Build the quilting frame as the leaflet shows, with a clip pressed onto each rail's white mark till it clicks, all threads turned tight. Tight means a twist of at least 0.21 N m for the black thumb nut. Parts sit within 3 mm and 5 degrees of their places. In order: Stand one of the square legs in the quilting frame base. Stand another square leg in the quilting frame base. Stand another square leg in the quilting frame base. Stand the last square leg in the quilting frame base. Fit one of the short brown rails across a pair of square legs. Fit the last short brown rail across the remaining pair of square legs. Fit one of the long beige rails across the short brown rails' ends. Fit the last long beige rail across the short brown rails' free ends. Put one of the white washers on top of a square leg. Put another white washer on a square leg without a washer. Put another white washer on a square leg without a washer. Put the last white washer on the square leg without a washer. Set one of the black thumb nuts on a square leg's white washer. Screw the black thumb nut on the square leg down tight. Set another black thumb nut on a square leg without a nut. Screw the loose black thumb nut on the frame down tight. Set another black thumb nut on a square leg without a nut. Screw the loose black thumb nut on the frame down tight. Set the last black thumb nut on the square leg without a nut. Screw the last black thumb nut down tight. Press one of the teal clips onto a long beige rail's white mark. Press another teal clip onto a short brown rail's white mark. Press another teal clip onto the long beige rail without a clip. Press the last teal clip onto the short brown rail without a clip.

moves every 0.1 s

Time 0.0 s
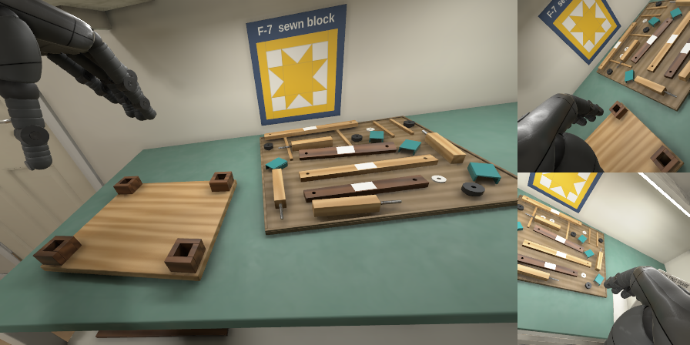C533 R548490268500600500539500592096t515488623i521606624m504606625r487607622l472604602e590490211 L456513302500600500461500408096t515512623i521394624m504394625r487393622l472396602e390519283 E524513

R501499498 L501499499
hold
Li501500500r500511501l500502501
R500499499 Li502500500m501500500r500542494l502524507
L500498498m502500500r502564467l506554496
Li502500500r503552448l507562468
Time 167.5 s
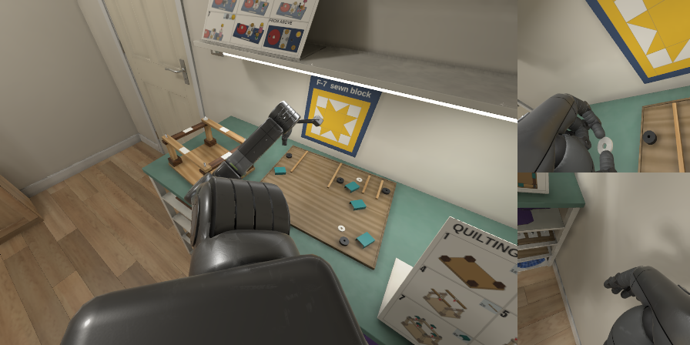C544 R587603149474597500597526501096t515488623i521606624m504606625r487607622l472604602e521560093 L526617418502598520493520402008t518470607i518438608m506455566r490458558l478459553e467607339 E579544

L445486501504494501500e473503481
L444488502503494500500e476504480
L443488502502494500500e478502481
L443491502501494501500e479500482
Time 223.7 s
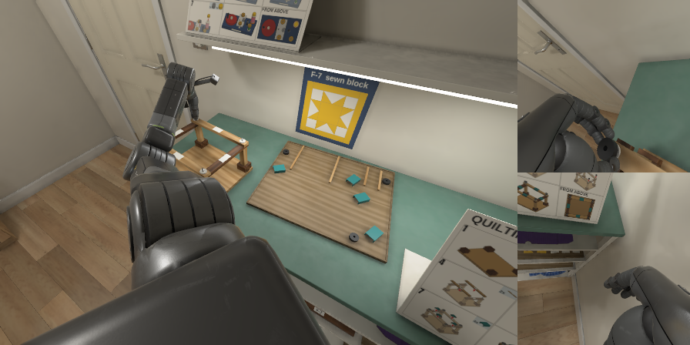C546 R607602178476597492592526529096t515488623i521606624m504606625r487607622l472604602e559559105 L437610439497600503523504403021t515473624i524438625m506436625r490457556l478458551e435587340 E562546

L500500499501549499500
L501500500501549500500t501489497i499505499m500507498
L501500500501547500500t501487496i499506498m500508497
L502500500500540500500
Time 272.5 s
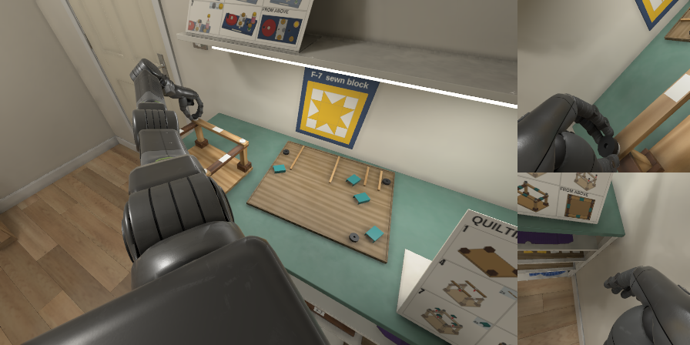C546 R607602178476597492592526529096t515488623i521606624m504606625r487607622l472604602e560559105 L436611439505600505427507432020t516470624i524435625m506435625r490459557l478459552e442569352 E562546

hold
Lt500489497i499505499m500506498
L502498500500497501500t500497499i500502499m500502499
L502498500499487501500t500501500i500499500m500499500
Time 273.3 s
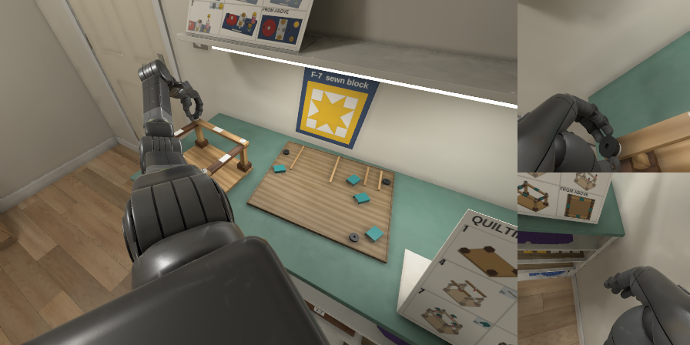C546 R607602178476597492592525529096t515488623i521606624m504606625r487607622l472604602e560559105 L436611439501600502458502409025t515473625i524432625m506433626r490458556l478458551e442584346 E562546

L502499500497451501500i500497500
L502499500499447500500i500499500r500501502l500501501
L502499500500446500500r500503503l501502503
L502499500500445500500t500501500r500501506l501502506
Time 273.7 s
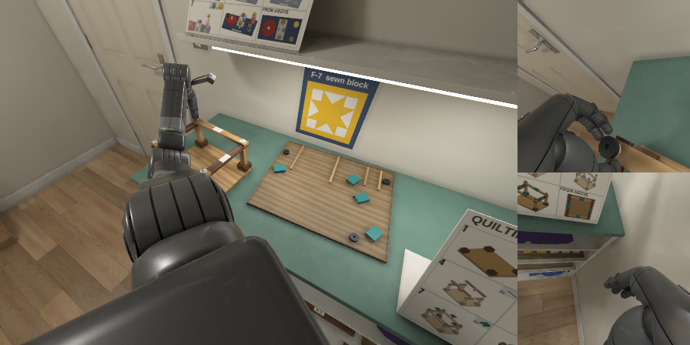C546 R607602178476597492592525529096t515488623i521606624m504606625r487607622l472604602e560559105 L436611439500600500536500407031t515476625i524430625m506429626r490460559l478460553e445592344 E562546

L502499500500446500500l501501504
L502499501500446500500r500500503
L501499501500449500500r500500502l500500502
L501498500500457501500r500500502
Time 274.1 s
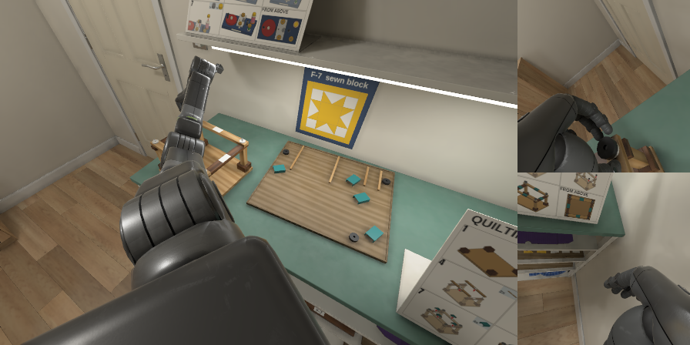C546 R607602178476597492592526529096t515488623i521606624m504606625r487607622l472604602e559559105 L437611439500600500589500454032t515477625i524430625m506429626r490460563l479461557e453586350 E562546

L501498499500464501500r500500502
L501498499500469500500r500500502l500500502
L500498499500480500500r500500502e513475512
hold
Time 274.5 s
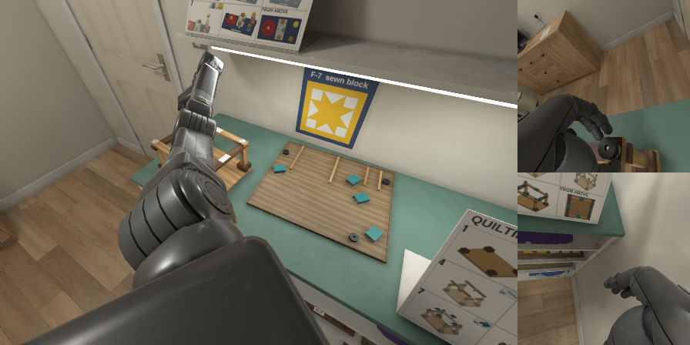C546 R607602178476597492592526529096t515488623i521606624m504606625r487607622l472604602e559559105 L436611439499600500599501488032t515477625i524430625m506429626r490460566l478461559e461575357 E562546

hold
hold
Lt500494500i500504500m500506500
L503498500500502500500
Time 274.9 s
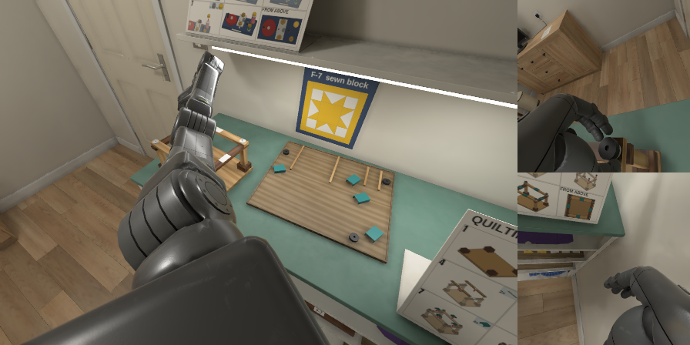C546 R607602178476597492592525529096t515488623i521606624m504606625r487607622l472604602e559559105 L436611439500600500599500488027t515474625i524432625m506432626r490460566l478461559e461574357 E562546

L503498500500504500500i500504500m500506500
L503499500500507500500t500495499i500504500m500506499
L503500499500518500500t500500499i500504500m500501499e489523489
L502499499500530500500i500505500
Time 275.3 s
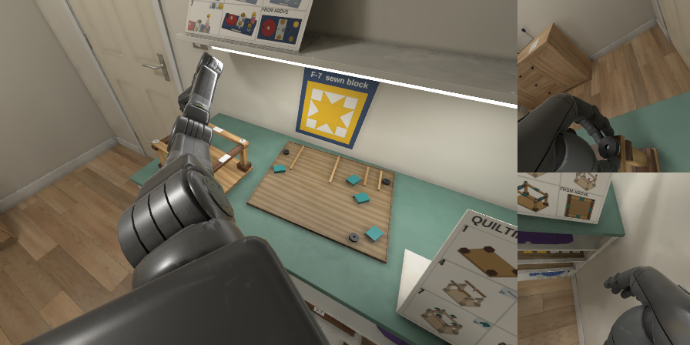C546 R607602178476597492592526529096t515488623i521606624m504606625r487607622l472604602e559559105 L437611439500600500595500470022t516473624i524435626m506435625r490460566l478461559e458579355 E562546

L500499498500538500500t500494499i499501500m500503499
L500499499500546500500t500487497i499503498m500506498r500500497l501500498
L501499499500554500500t500485497i499503498m500507498
L501499499500558500500t500487497i499505498r500500497l501500497
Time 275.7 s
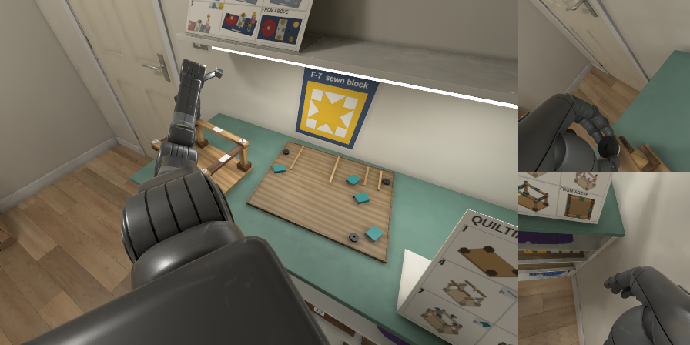C546 R607602178476597493592525529096t515488623i521606624m504606625r487607622l472604602e559559105 L437611439500600500556500417020t516471624i524435625m506436625r490460564l479461558e449591347 E562546

L500499499500560500500t499487497i499506499m500508498r500500497
L500498499500560500500t499486496i499507498m500509497r500500497l500500498
L501498499501559500500t499485495r500500497l500500498
L501499500501551500500i499507498r500500497l500500498
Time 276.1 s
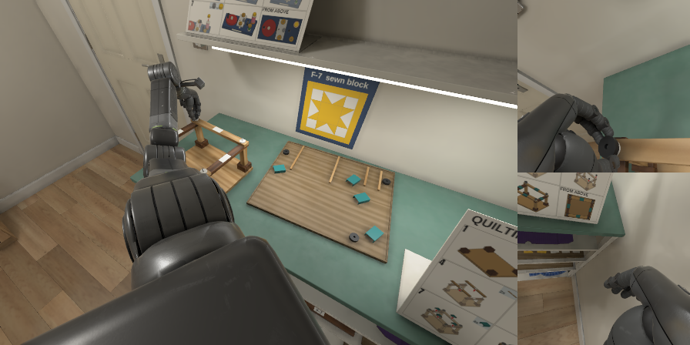C546 R607602178476597492592525529096t515488623i521606624m504606625r487607622l472604602e560559105 L437611439500600500478500403020t516471624i524435625m506436626r490460560l479461555e442589344 E562546

L501498500501543500500l500499498
L502498500500538500500r500499497l500499498
L502498500500528500500
L501498499500514500500l500499498
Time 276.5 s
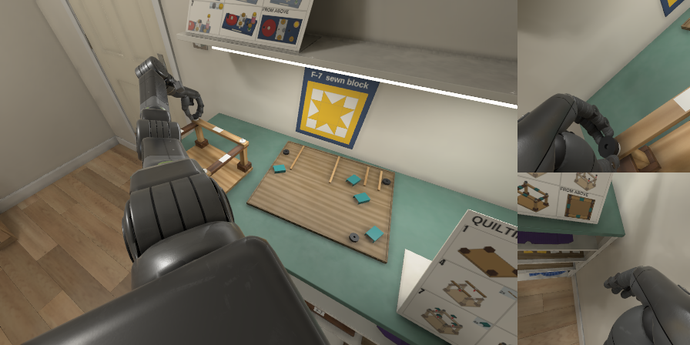C546 R607602178476597492592526529096t515488623i521606624m504606625r487607622l472604602e560559105 L437611439500600500437500422020t516471624i524435625m506436626r491459557l479459553e442575350 E562546

L501498499r499499499
hold
hold
L502498500500499500500t500490498i499505499m500506498
L502498500500496500500t500497499i500501499m500502499
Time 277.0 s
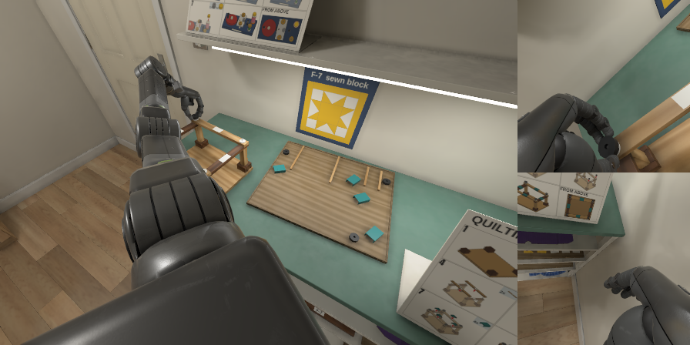C546 R607602178476597492592525529096t515488623i521606624m504606625r487607622l472604602e560559105 L437611439500600500436500423020t516471624i524435625m506436626r490459557l478459551e442574350 E562546

L502498500500483500500t500501500i500499500m500499500
L502499499500469500500t500501500i500498500m500498500
L502500499500459500500t500501500i500498500m500498500
L502499499500451501500t500502500i500497500m500498500
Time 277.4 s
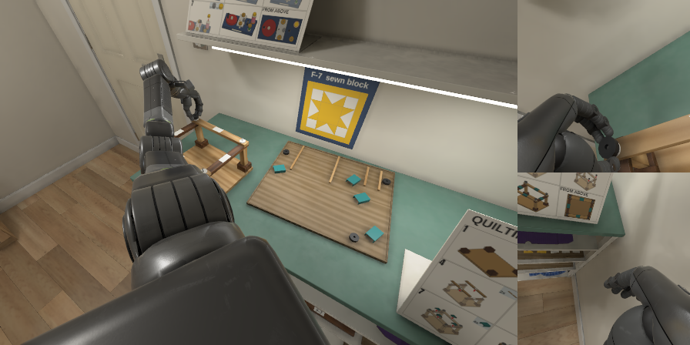C546 R607602178476597492592525529096t515488623i521606624m504606625r487607622l472604602e560559105 L437611439500600500468500405025t515473624i524433625m506433626r490459557l478459551e442586345 E562546

L502499500500444500500t501504500i500496500m500497500
L503499500500441500500i500498500
L502499501500440500500t500502500m500497500r500501504l500501501
L502499501500441500500l501502505
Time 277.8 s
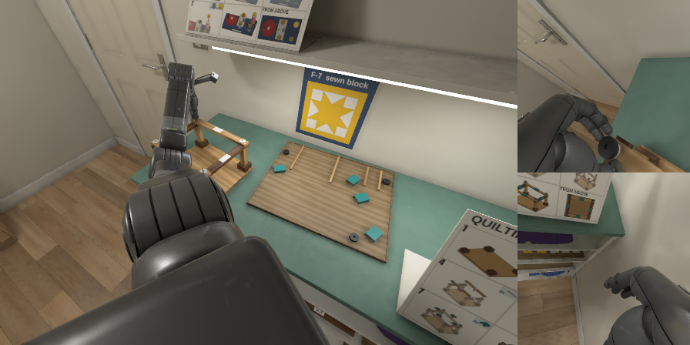C546 R607602178476597492592525529096t515488623i521606624m504606625r487607622l472604602e560559105 L437611439500600500545500411031t516477624i524430625m506430626r490459557l478459552e446592344 E562546

L502499500500443500500m500499499r500501507l500501504
L501499500499450500500l500501503
L500498500499458500500i500499500r500500504l500500502
L500498499500463500500e520466521
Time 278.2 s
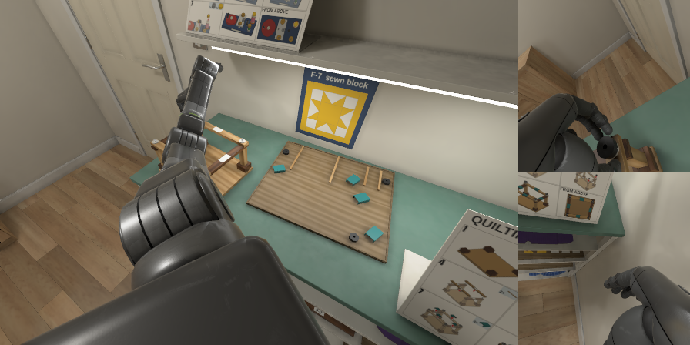C546 R607602178476597492592526529096t515488623i521606624m504606625r487607622l472604602e559559105 L437611439500600500592500462032t516477624i524430625m506430625r490460564l478461556e455583353 E562546

L500498499500476501500r500500502l501500502
L500498499500489501500
Ll500500502
Ll500500502
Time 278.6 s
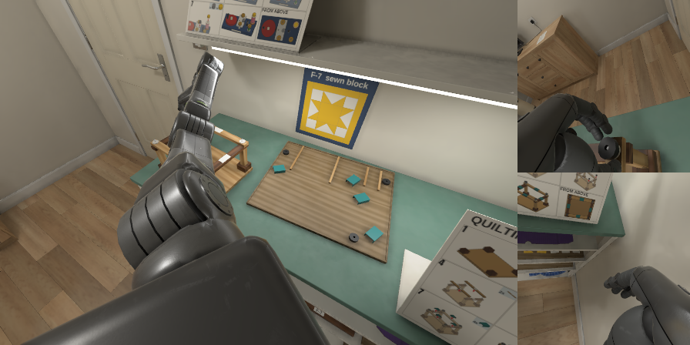C546 R607603178476597492592526529096t515488623i521606624m504606625r487607622l472604602e559559105 L437611439500600500599501483032t515477624i524429625m506430625r490460566l478461559e459576356 E562546

hold
Lt500495500i500503500m500504500
L502499499500501500500i500504500
L502499499500502500500m500504500
L502499499500504500500t499496500i500504500m500504500
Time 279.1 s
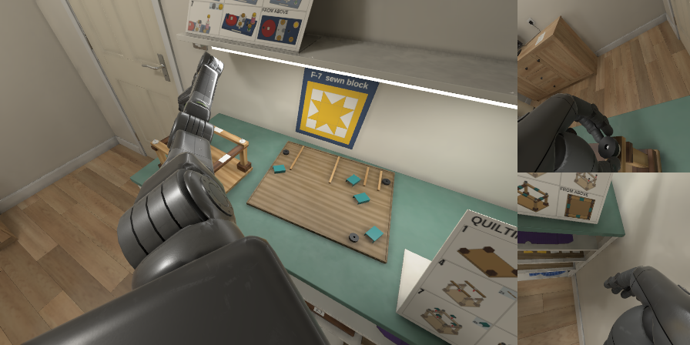C546 R607603178476597492592526529096t515488623i521606624m504606625r487607622l472604602e559559105 L437611439500600500598500482025t516473624i524432625m506433625r490460566l478461560e459577356 E562546

L502499500500511500500t499501500i500504500m500505500
L503499500500524500500m500499500e486524487
L502500499500535500500t500496499i499500500m500501499
L501500498500544500500t501488497i499501499m500502498r500500498l501500498
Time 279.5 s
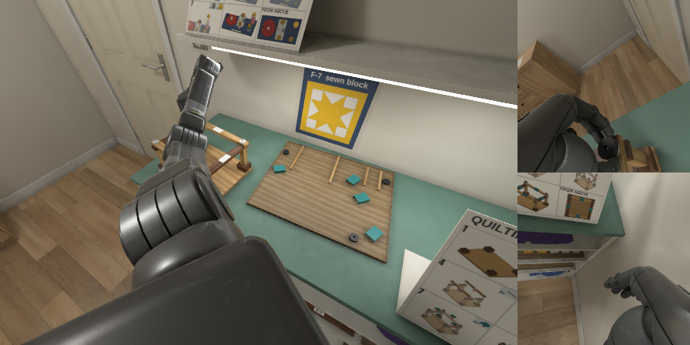C546 R607602178476597492592526529096t515488623i521606624m504606625r487607622l472604602e559559105 L437611439500600500589500454024t515474625i524435625m506434625r490460566l478461560e454585351 E562546

L500498498500552500500t501484496i499505499m500507498r500500497
L500498499500556500500t500485496i499508498m500508498l501500497
L500498499500559500500r500500497l501500497
L500498499500560500500m499508497r500500497
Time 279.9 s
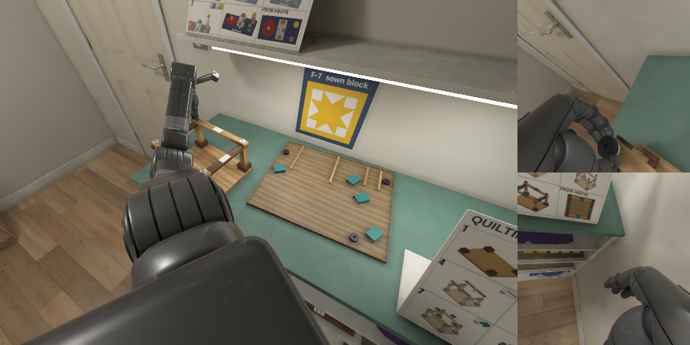C546 R607602178476597493592525529096t515488623i521606624m504606625r487607622l472604602e559559105 L437611439500600499533499406020t516470624i523435625m506435625r490460563l479461557e445592344 E562546

L501498499501560500500r500500497l500500498
L501498500501555500500r500500497l500500498
L501498500501546500500
L502498500500537500500t499486496r500499497l500499498
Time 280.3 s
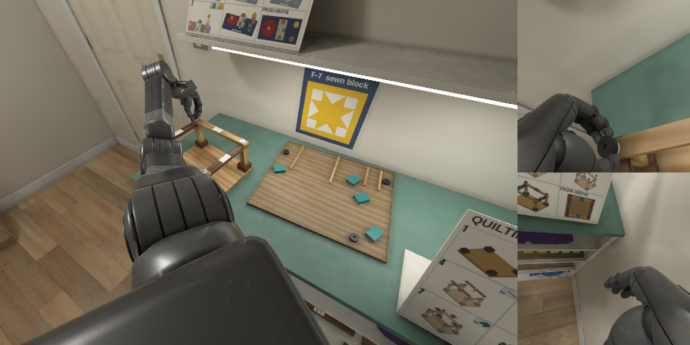C546 R607602178476597492592525529096t515488623i521606624m504606625r487607622l472604602e560559105 L436611439500600500459500409020t516470624i523435625m505435625r490460560l479461554e441584346 E562546

L502498500500533500500
L501498500500524500500
Lt498486496r500499498l500499498
L501498499
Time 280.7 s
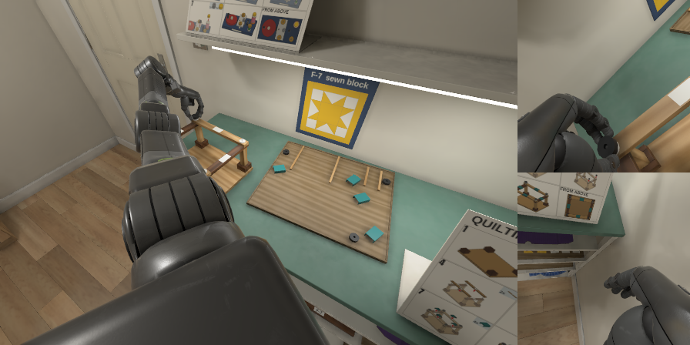C546 R607602178476597492592526529096t515488623i521606624m504606625r487607622l472604602e560559105 L436611439500600500432500427020t516470624i523435625m505435625r490459557l478459552e442570351 E562546

hold
Lm501507497r499498499
Lt499491498i500505499m500505499r500499500
L502498500500499500500t500498500i500501500m500501500r500500501
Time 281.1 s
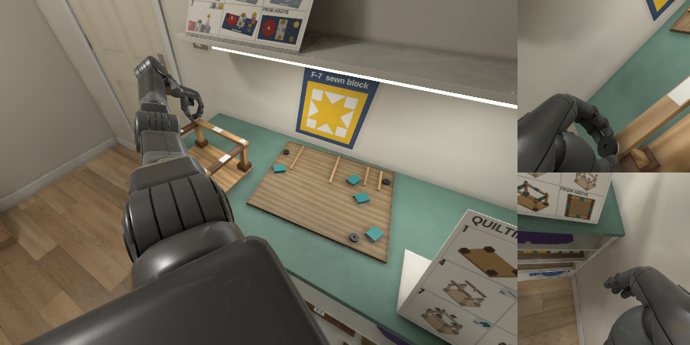C546 R607602178476597492592525529096t515488623i521606624m504606625r487607622l472604602e560559105 L436611439500600500432500427020t515470624i523435625m506435625r490458556l478459551e442571351 E562546

L502498500500495500500t500501500i500499500m499500500r500501500
L502498500500483500500t500501500i500498500m500499500r500501500
L502499500500471500500t500501500i500498500m500498500
L502499499500465500500t500502500i500497500m500497500
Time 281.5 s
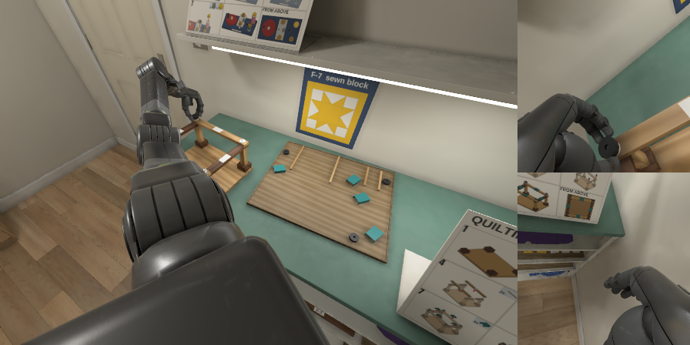C546 R607602178476597492592525529096t515488623i521606624m504606625r487607622l472604602e560559105 L437611439500600500450500414024t515473625i524433625m505434626r490459556l478459551e441580348 E562546

L502499499500459501500t500503500i499496500m500497500
L502499500500451501500i500498500
L502500500500444500500t500502500r500501502l500500502
L503499500500442499500r500501506l500501503
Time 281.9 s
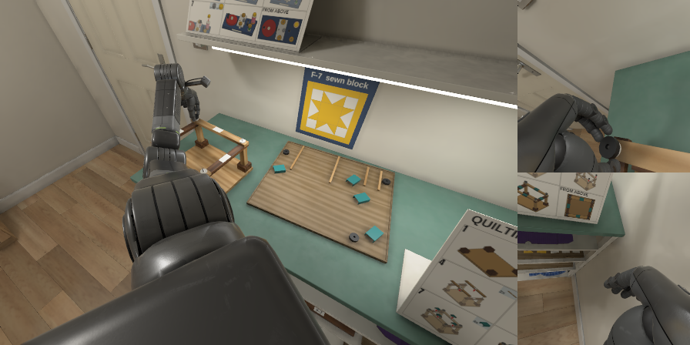C546 R607602178476597492592525529096t515488623i521606624m504606625r487607622l472604602e560559105 L437611439500600500503500400030t515475625i523430625m505431626r490459556l478459551e443591343 E562546

L503499500500441500500m501499500r500501505l501502506
L502499500500441500500t500501500i500499500
L501498500500446500500r500500502l500500503
L501498500500454500500r500500502l500500502
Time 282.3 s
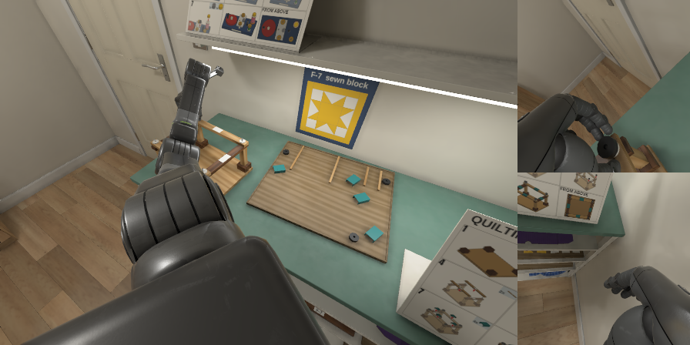C546 R607602178476597492592526529096t515488623i521606624m504606625r487607622l472604602e559559105 L437612439501600500580500440032t515476625i524430625m506430626r490460562l479461557e451588349 E562546

L501498500499459501500r500500502l500500502
L500498499499471501500r500500502
L499497499500485500500r500500502
Ll500500501
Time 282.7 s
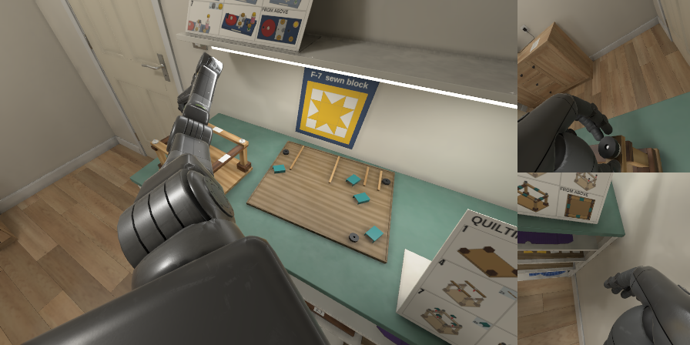C546 R607602178476597492592526529096t515488623i521606624m504606625r487607622l472604602e559559105 L437611439500600500597500478032t515477625i524429625m506430626r490460565l478461559e458578355 E562546

Lr500500501
hold
Lt500496500i500504500m500504500
Lt500494500i500505500m500506500
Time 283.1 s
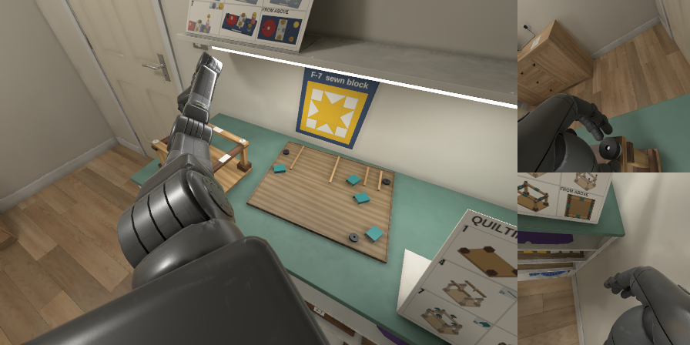C546 R607602178476597492592525529096t515488623i521606624m504606625r487607622l472604602e559559105 L437611439500600500598500478031t515476625i524430625m506430626r490460565l478461559e458578356 E562546

Li500505500
Lt500495500i500505500m500506500
Lt500500499i500506500m500501500
Lt501492498i500504499m500504498
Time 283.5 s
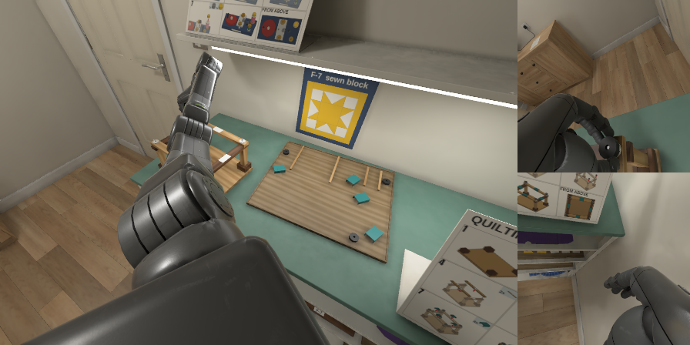C546 R607602178476597492592525529096t515488623i521606624m504606625r487607622l472604602e559559105 L437611439500600500598500478022t515473625i524435626m506436626r490460565l478461559e458578356 E562546

Lt502477492i498509496m499510495r500499498l501500498
Lt504464485i497515494m499516492r500500497
L502499500500504501500t505462483i497517493m499517492l501500497
L503499500500518500500t505464484r500500497
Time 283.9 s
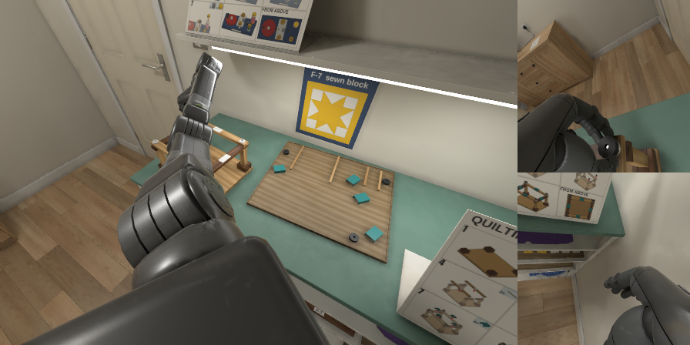C546 R607602178476597492592525529096t515488623i521606624m504606625r487607622l472604602e559559105 L437611439500600500597500476018t515470624i523436625m506437625r490460563l479461557e458579355 E562546

L502499499500531500500t504465484i498518493r500500497l501500498e482528483
L501499498500541500500l500500498
L500499499500549500500r500500497l500500498
L500499499500554500500
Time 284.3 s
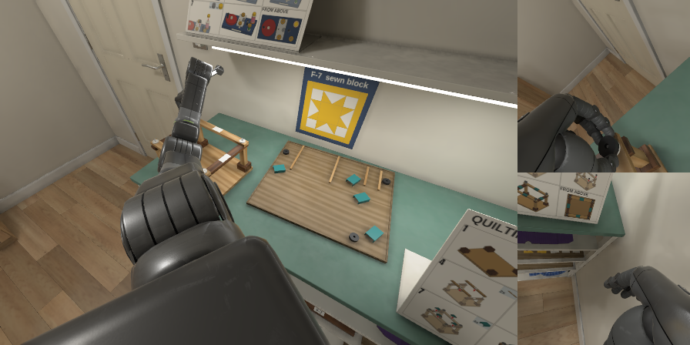C546 R607602178476597492592525529096t515488623i521606624m504606625r487607622l472604602e559559105 L437611439500600500571499430018t515469624i525436625m506437625r491460560l479461555e450589348 E562546

L500499499500558500500r500499497l500499498
L500498500501556500500
L500498500501545500500
L501498500501535500500r499499499l500499498
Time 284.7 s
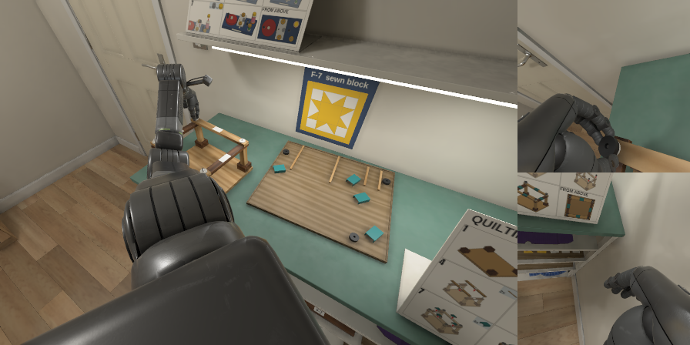C546 R607602178476597493592525529096t515488623i521606624m504606625r487607622l472604602e560559105 L436611439500600500512500401018t515469624i525436625m506437625r491459557l479460553e444591343 E562546

L501498500500529500500
L501498500500526500500
L501498500500522500500r500499499l500499499
L502498500500518500500
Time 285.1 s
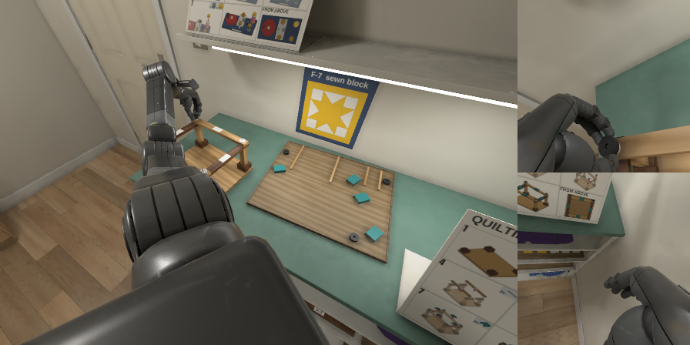C546 R607602178476597492592526529096t515488623i521606624m504606625r487607622l472604602e560559105 L436611439501600500469500405018t516469624i525436625m506437625r490458557l478459551e442586345 E562546

L502498500500511500500
hold
hold
L501498500500510501500
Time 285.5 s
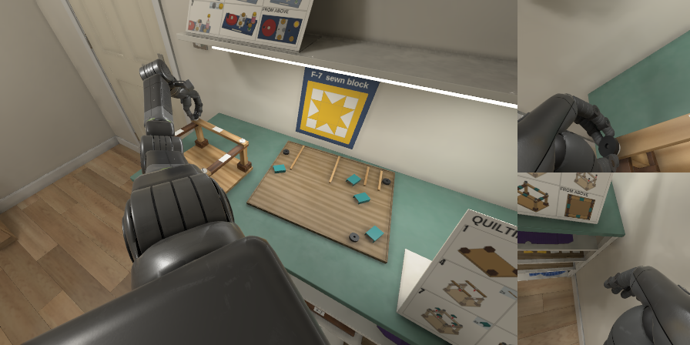C546 R607602178476597492592525529096t515488623i521606624m504606625r487607622l472604602e560559105 L436611439501600500460500408018t516470624i525436625m506437625r490458556l478458551e442584346 E562546

L501498500500521501500
L501499501500526500500
L502499501500524500500
L501498500500517500500
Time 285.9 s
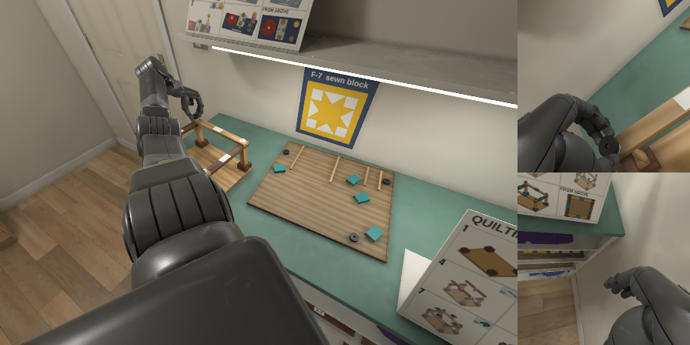C546 R607602178476597493592525529096t515488623i521606624m504606625r487607622l472604602e560559105 L436611440500600500434500425018t517470624i525436625m506437625r490458556l478458551e443571352 E562546

L501498499501508500500t501465484r500499500
hold
L501498499500501500500
hold
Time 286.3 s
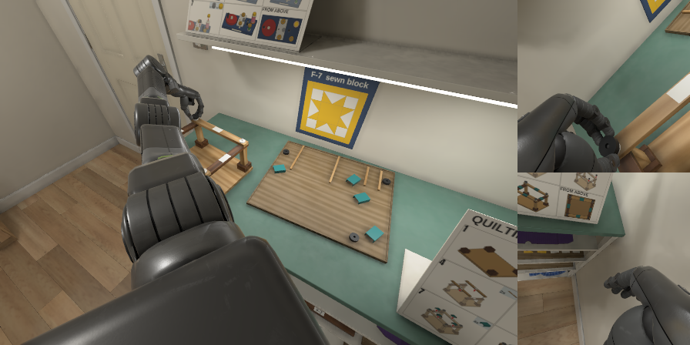C546 R607602178476597492592526529096t515488623i521606624m504606625r487607622l472604602e560559105 L436611439501600500429500429018t517470624i525436625m506437625r490457556l478458551e443566353 E562546

hold
hold
L502499500500492501500t499475490i497513495m500511495
L502499500500483501500t500492498i499504499m500503499
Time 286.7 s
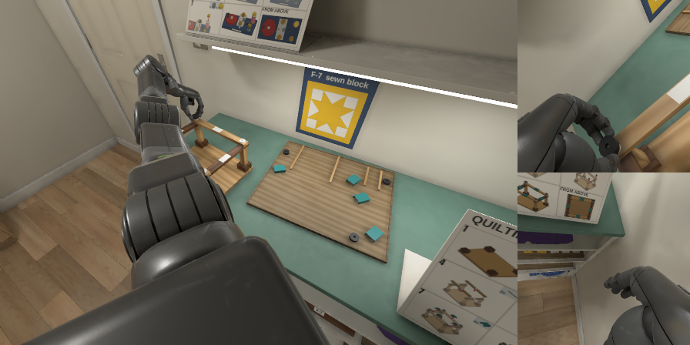C546 R607602178476597492592525529096t515488623i521606624m504606625r487607622l472604602e560559105 L436611439500600500431500427018t516470624i524436625m506437625r490457556l478458551e443568352 E562546

L502498498500478500500t501501500i500499500m500499500
L502498498500476500500t502501500i501498500m500499500
L502499499500472500500t502501500i500498500m500499500
L503499499500467500500t501501500i500498500m500499500
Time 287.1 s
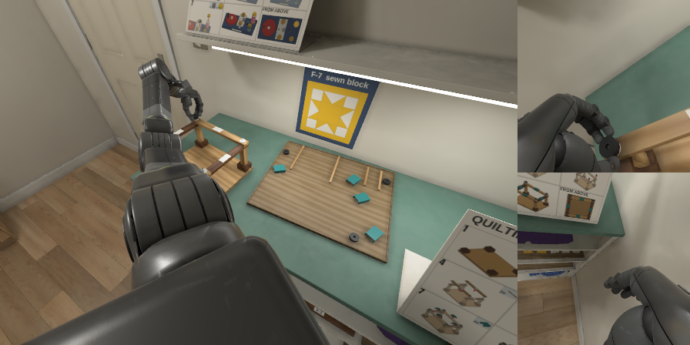C546 R607602178476597492592525529096t515488623i521606624m504606625r487607622l472604602e560559105 L436611439500600500460500408024t516473624i525434625m506434625r490457556l478458551e441583346 E562546

L503500499500464500500t501505500i500495500m500495500r500501502l500501501
L503499499500463500500t500505500i500495500m500495499r500500504l500502504
L502499500500473500500t499504500i499498500r500501504l501503504
L502499500500487500500t499501500m500499500r500502506l501502505
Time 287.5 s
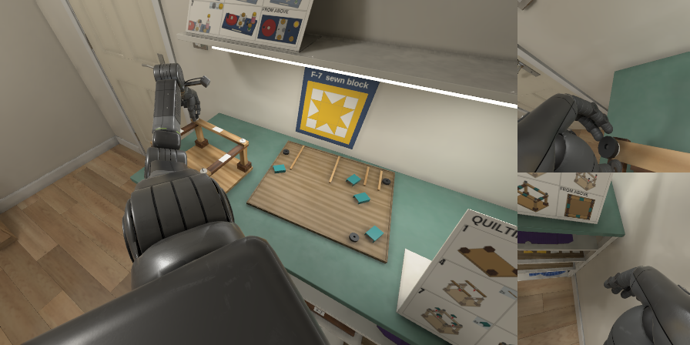C546 R607602178476597492592525529096t515488623i521606624m504606625r487607622l472604602e560559105 L437611439500600500503500400032t516477624i525429625m506430625r490458559l478460553e443591343 E562546

Lr500502505l500500503
Lr500501505l500500503
Lr500500502l500500503
Lt500496500i500503500m500503500r500500502
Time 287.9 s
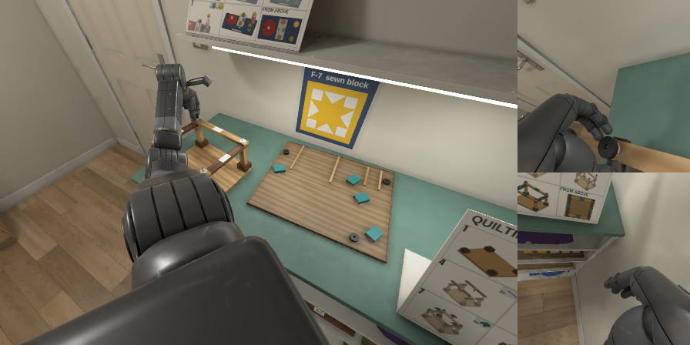C546 R607602178476597492592525529096t515488623i521606624m504606625r487607622l472604602e560559105 L437611439500600500508500400033t515477624i524430625m506430625r490460565l478461558e443591343 E562546

Lt500495500i500504500m500505500
Li500504500
Lt499496500i500504500m500505500
Lt499496500i500504500m500502500
Lt500499500i500501500
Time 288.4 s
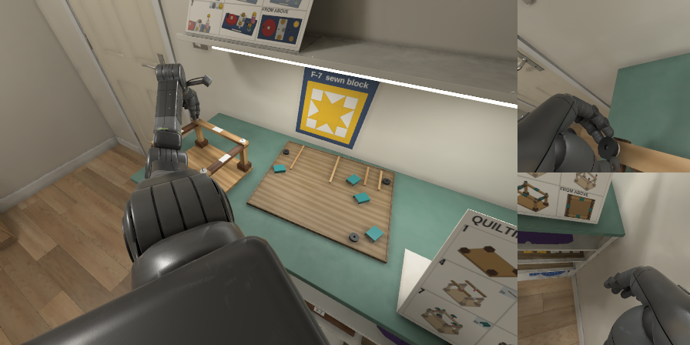C546 R607602178476597492592525529096t515488623i521606624m504606625r487607622l472604602e560559105 L437611439500600500508500400023t515473625i524435625m506434626r490460566l478461559e443591343 E562546

Lt501485496i499506498m500507497r500500498l501500499
Lt503471489i498513496m500514494r500500497l501500497
L501499500500504500500t504464484i497517494m499518492
L500499500500518500500m499518492r500500497
L499499500500530500500t504465484i497518493m499519491r500500497l501500498
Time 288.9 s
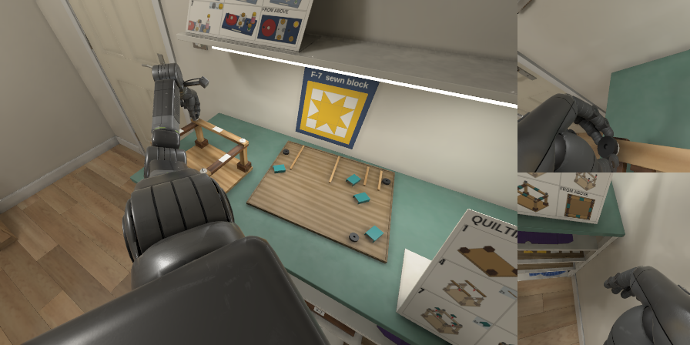C546 R607602178476597492592526529096t515488623i521606624m504606625r487607622l472604602e559559105 L437611439500600500492500400018t517469624i523436625m505436625r490460562l479461556e443590344 E562546

L499498500501530500500l501499498
L500498501501521500500i498519493m501517492r500500497l500499498
L501498500500511500500t498466484m501515493l500500498
Lr499500497l500500498
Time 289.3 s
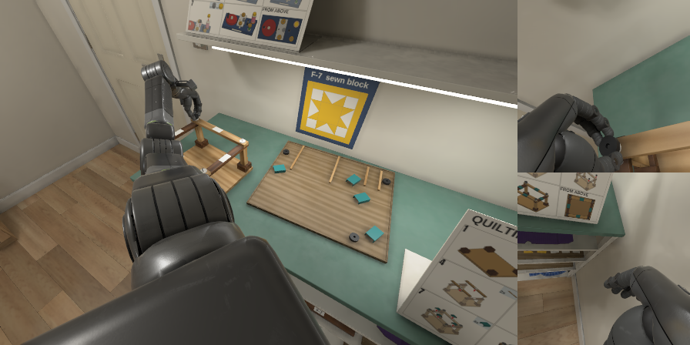C546 R607602178476597492592525529096t515488623i521606624m504606625r487607622l472604602e560559105 L436611439500600500467500406017t521469624i524436625m506438624r491460559l479460554e441585345 E562546

hold
Lt495466484r500499498l500499498
hold
L501499500500507500500
